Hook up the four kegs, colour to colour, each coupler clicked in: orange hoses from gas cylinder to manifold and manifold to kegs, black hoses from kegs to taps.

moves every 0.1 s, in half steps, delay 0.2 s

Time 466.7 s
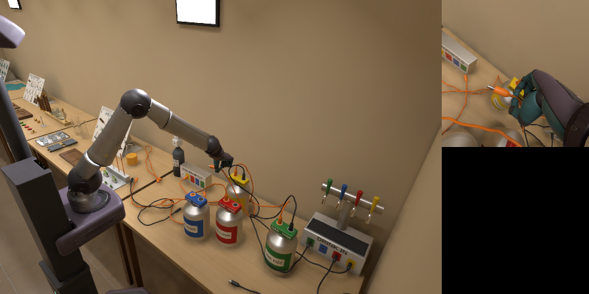C529 R498679519499600502556499583000t518535606i519551607m506545562r490543556l478541551e426571460

R420592555498516498500
R424596546500516500500
R432592538500516500500
R442582528500512500500e556554503
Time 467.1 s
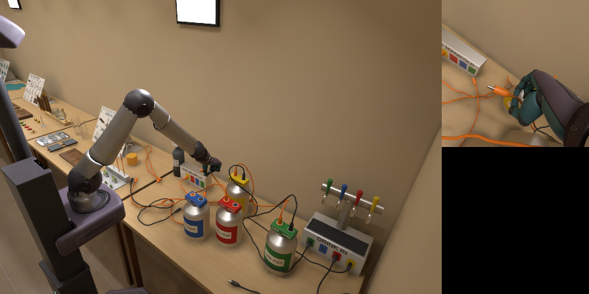C529 R483695530501600500565500576000t518535606i519551607m506545562r490543556l478541551e428575467

R457566519500510500500e549548500
R468550513e540542498
R481530508
hold
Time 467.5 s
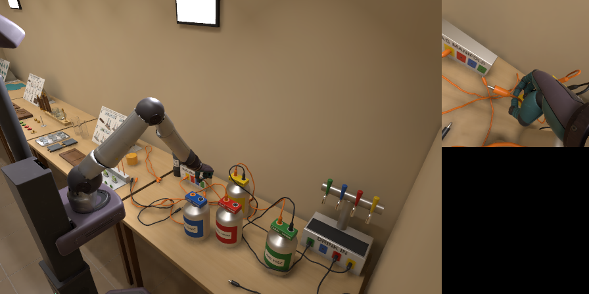C529 R476706534500600500569500572000t518535606i520551607m506545562r490543556l478541551e435581467

hold
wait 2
R490508502500502500500
R483518506500506500500
R469534510500508500500
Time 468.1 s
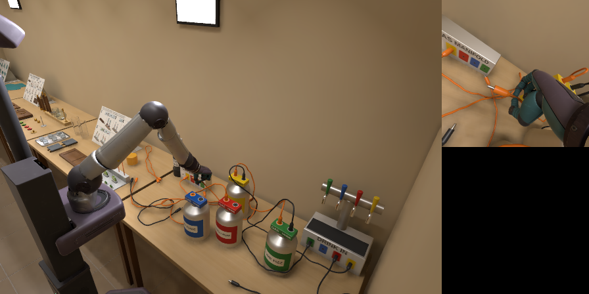C529 R474709535500600500570500572000t518535606i520551607m506545562r490543556l478541551e438584467

R462548514500510500500
R451562520500514500500
R442572524500516500500e537570531
R436580525500516500500e537580539
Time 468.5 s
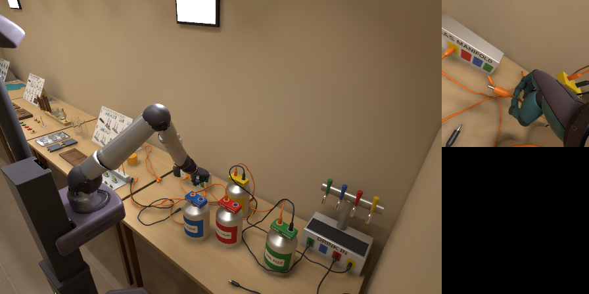C529 R471714536500600500572500569000t518535606i520551607m506545562r490543556l478541551e440588469

R434582526500516500500
R436582525500518500500
R436582527502518500500
R436584525500518500500
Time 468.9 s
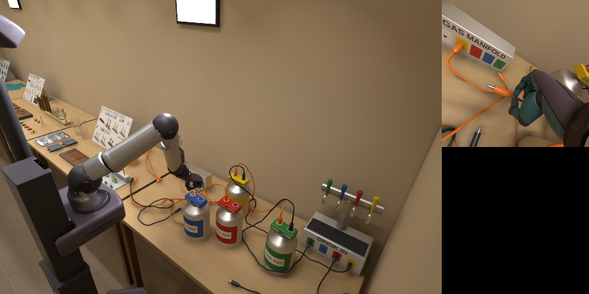C529 R462726540500600500578500562000t518535606i520551607m506545562r490543556l478541551e446599474

R436584525500518498500e506596560
R439578523500516500500e500590557
R449568521500514500500
R458554515500510500500
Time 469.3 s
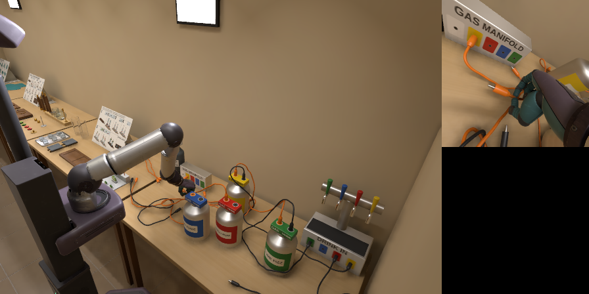C529 R452740545500600500584500554000t518535606i520551607m506545562r490543556l478541551e448613484

R469540510500508500500
R481524506
hold
hold
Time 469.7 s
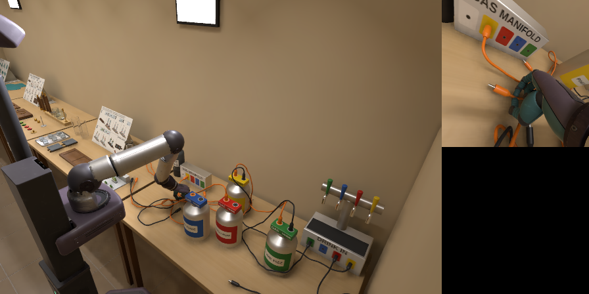C529 R444751548500600500588501548000t517535606i520551607m506545562r490543556l478541551e447625492

hold
R498498498
hold
R500498498
R505498495502498500500
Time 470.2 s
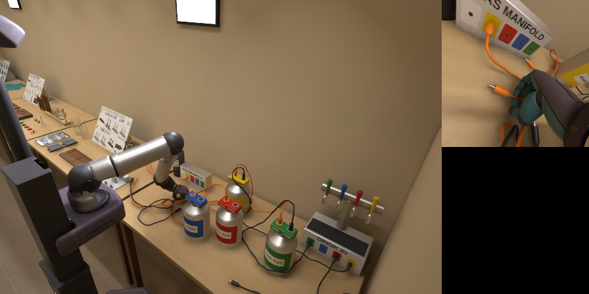C529 R443751548500600500588501547000t517535606i520551607m506545562r490543556l478541551e447626492

R511500492502496498500
R518502488
R522502487500494498500
R520500488500496500500
R516500490500496500500
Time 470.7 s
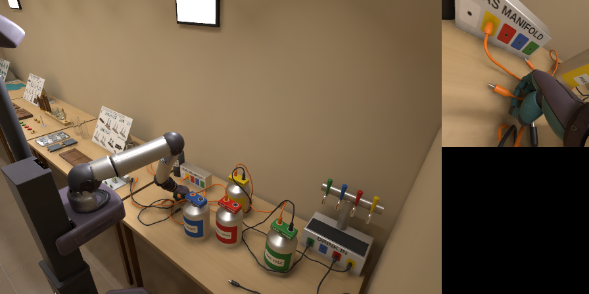C529 R445752548500600500587500549000t518535606i520551607m506545562r490543556l478541551e448626491

hold
R503500495
hold
hold
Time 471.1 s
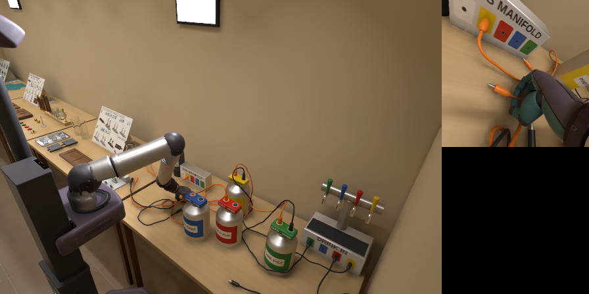C529 R448752546500600500586500551000t518535606i520551607m506545562r490543556l478541551e449625490

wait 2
Rt502516491
Rt501512494i502490493m500500502r500499501l500500501
Rt501502498i500503498m500499503r500498505l500499503
Rt500494500i498514500m500499510r500499506l501498507
Rt500492501i498515501m500499506r500499504l501498505
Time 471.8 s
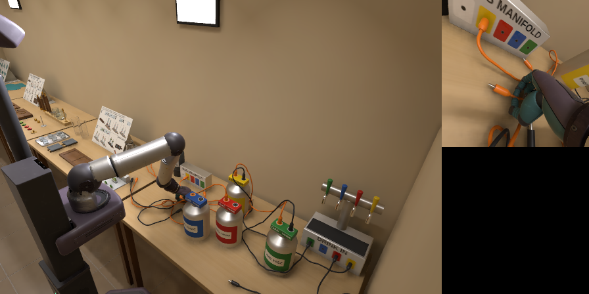C529 R448752546500600500586500551000t518535606i519551607m506545563r490543556l478541551e449625489

Rt500490502i498515501m500500503r500500502
Rt500496501i499505501m500500502r500500502l500500502
Rm500500504r500500502
Ri500498500r500500502
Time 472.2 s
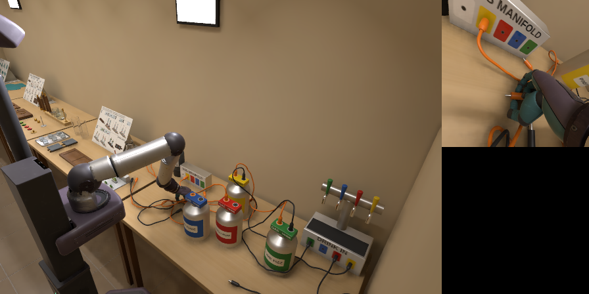C529 R448752546500600500586500551012t517528607i518566608m506544570r490541562l479539557e449625489

Rt500501500m500500502r500500502l500500501
R500496498m500500501
R500486498r500499501l501500501
R500472498r500499501
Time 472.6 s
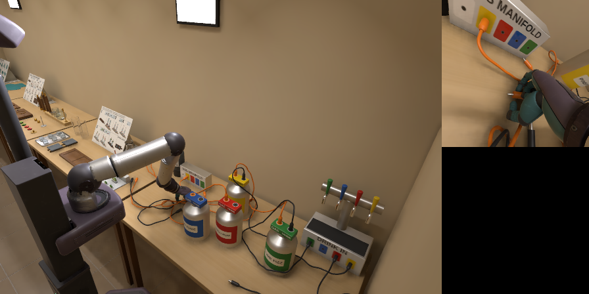C529 R448752546500600500586500551013t518527607i517567608m506544574r490541564l478539559e449625490

R500452498e499462486
R500434498
R500418498
R500410498
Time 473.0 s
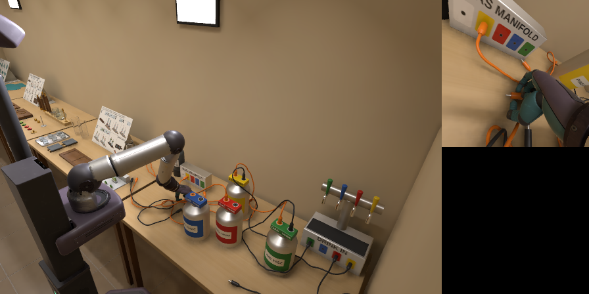C529 R448749546500600500586500551013t517528607i517567608m506544574r490541566l479539560e448622489

R500416498
R500430498
R500454498
hold
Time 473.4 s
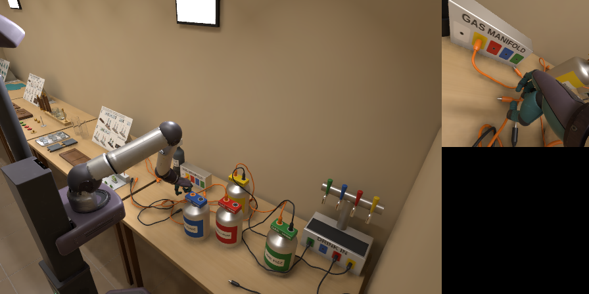C529 R448735546501600500586499551013t517528607i517567608m506544574r490540566l479539560e446610486

hold
hold
hold
R498498498
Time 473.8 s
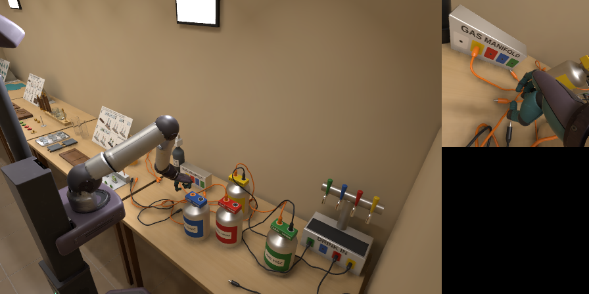C529 R448730546500600500586500551013t517528607i517567608m506544574r490540566l479539560e444604484

R495498495 B502499500
R488498492 B505498500
R483498489 B508497500
R479500486e503504495 B511496500
R474498483 B512496500
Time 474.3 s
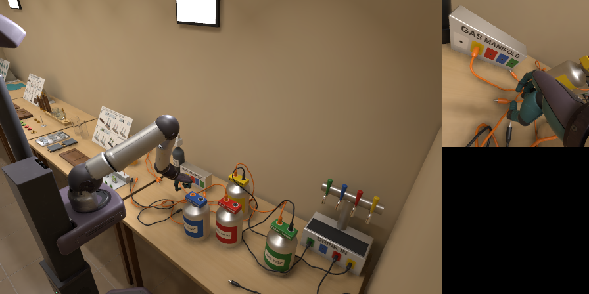C529 R448729546500600500586500551013t517528607i517567608m506544574r490540566l479539560e446604485

R471500479 B513495500
R467498478 B514495500
R467498478 B515495500
R467500480 B514495500
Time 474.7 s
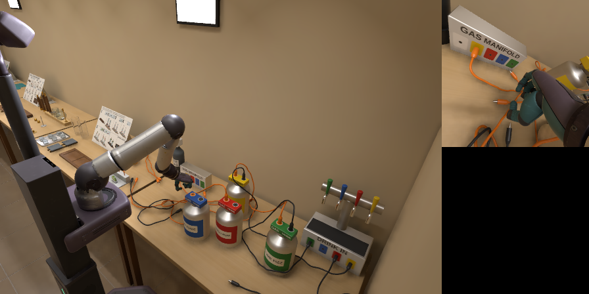C529 R449729546501600500586500551013t517528607i517567608m506544574r490540566l479539560e450604487

R470500482 B512495500
R474498483 B510496500
R479498486 B508497500
R483498489 B506498500
